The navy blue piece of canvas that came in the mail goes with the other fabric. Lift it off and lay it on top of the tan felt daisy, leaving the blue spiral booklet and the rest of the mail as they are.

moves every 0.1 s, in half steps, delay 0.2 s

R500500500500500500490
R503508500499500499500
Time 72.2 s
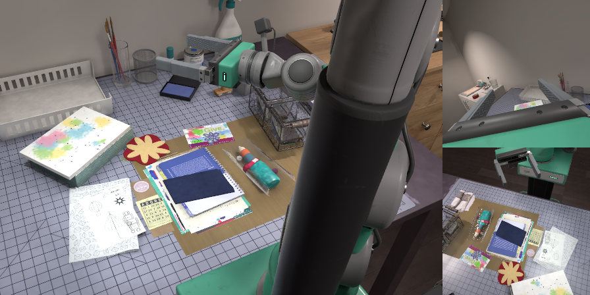C541 R479608450410507543543505590110e545551360

R508520500497502497479
R516542502494506494500
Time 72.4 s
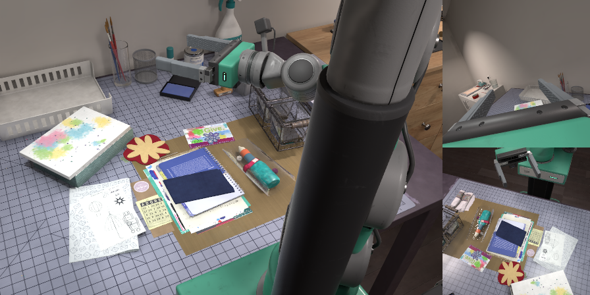C541 R479608450410507543543505590110e545551360

R524566502490512490469
R531590504488516484500
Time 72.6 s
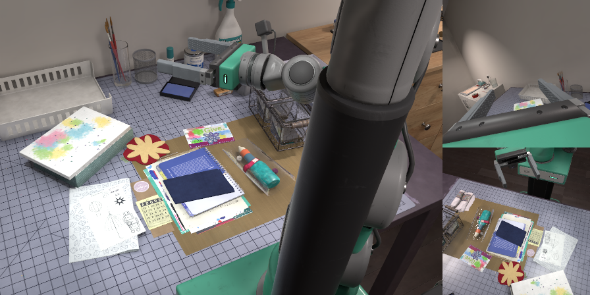C541 R480610450410509544544506590105e545551361

R535608502484520480477
R537618504479524475500
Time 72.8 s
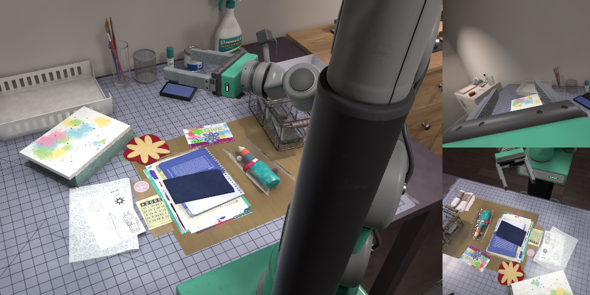C541 R483617450413513547548507587087e545551361

R537618504478526474485
R537616501477526473500
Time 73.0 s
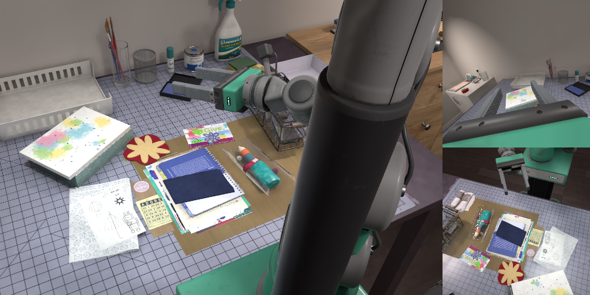C541 R486628450417521552554508584069e545552361

R535612499477526473488
R533612499477526473500
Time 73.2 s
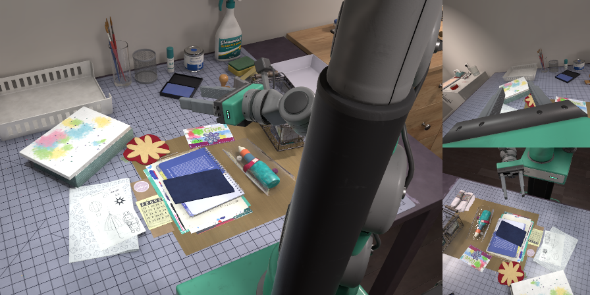C541 R490639450424532557562509578058e545552359

R533612499478528471500
R534614501478528471500
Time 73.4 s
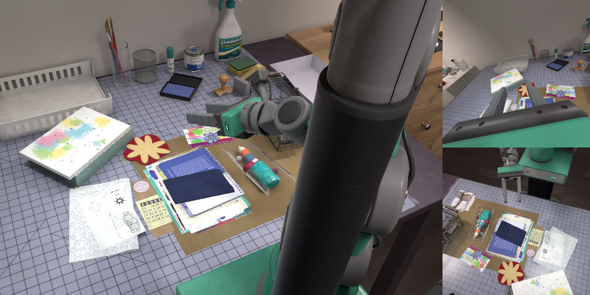C541 R493650450432542560569509572048e544551358

R534618501478528471500
R531622501478526474500
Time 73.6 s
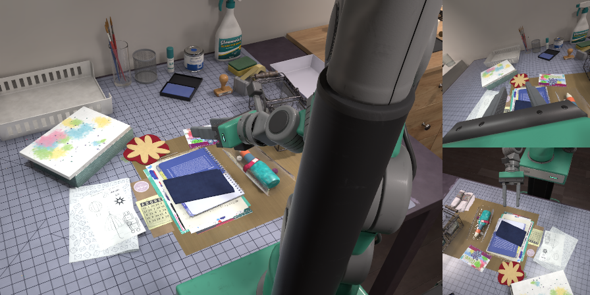C541 R496661451441552562576508565048e543551359

R528624501479524475500
R524618502484520480500
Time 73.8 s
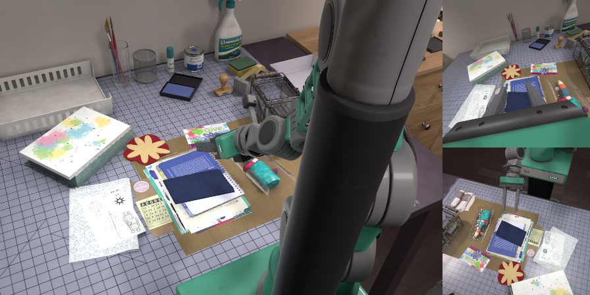C541 R499672451452561562581505558048e542552361

R518602505489514486500
R510578504495508491500
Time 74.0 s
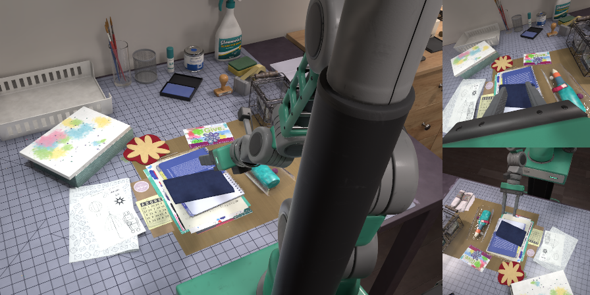C541 R502684451461569561586503551048e540554367

R503548506
R498526504
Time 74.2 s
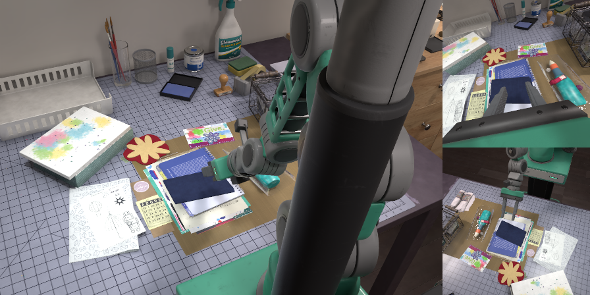C541 R503693451466572560588501548048e537557375

R500514503
hold
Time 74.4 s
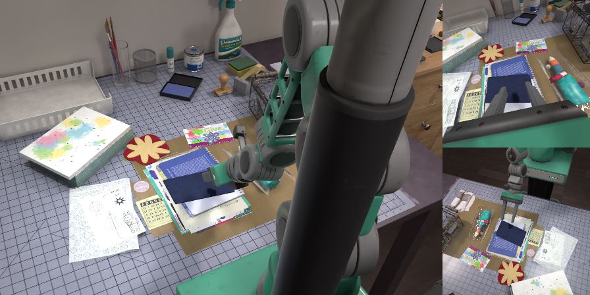C541 R503697452468573561588500547048e535560380

R500504500
hold
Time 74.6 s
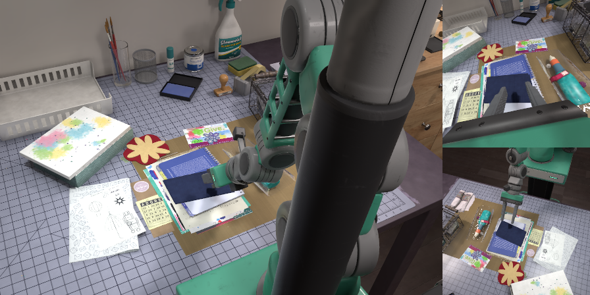C541 R503698452468573561588500547048e535561381

hold
hold
